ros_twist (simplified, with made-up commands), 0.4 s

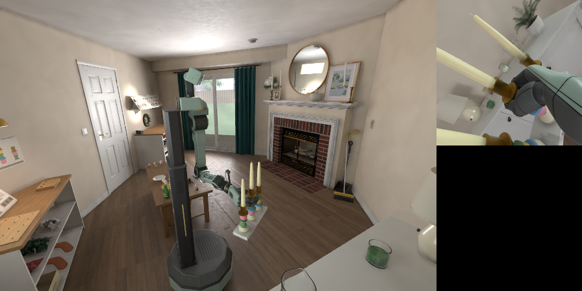R 249 -516 262, 88 -47 -9, -48 -85 -22, 0, tips 18 52 146, 29 68 149, 8 66 147, -14 52 67. Base. Camera -251 -1300 853, 33 90 -29, 93 -35 -4

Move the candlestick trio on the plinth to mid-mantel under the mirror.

twist: {linear: {x: 0.000, y: 0.000, z: 0.000}, angular: {x: 0.00, y: 0.00, z: 0.00}}
gripper: {position: 0.000}
thumb: {thumb_x: 0.000, thumb_y: 0.000, thumb_z: 0.000}
index: {index_x: 0.000, index_y: 0.000, index_z: 0.000}
middle: {middle_x: 0.000, middle_y: 0.000, middle_z: 0.000}
ring: {ring_x: 0.000, ring_y: 0.000, ring_z: 0.000}
cmd_vel: {linear: {x: 0.044, y: 0.000}, angular: {z: 0.031}}
